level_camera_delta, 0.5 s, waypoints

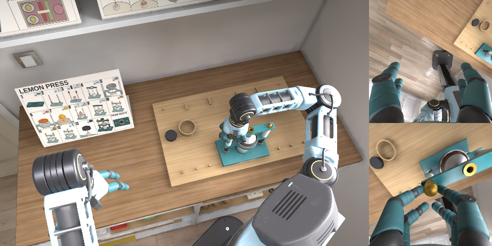R 180 954 435, 0 100 0, 99 0 -17, 21, tips 19 -18 131, 19 19 131, -19 10 128, -19 -11 128. L -203 661 138, 0 100 0, 72 0 69, 112, tips 19 66 131, 19 -66 131, -19 -66 131, -19 66 131. Base. Camera 2047, 0 89 46, 100 0 0

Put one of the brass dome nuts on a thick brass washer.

R485501517501649499484t500509498i500487496m500498500r500503500 L500500500
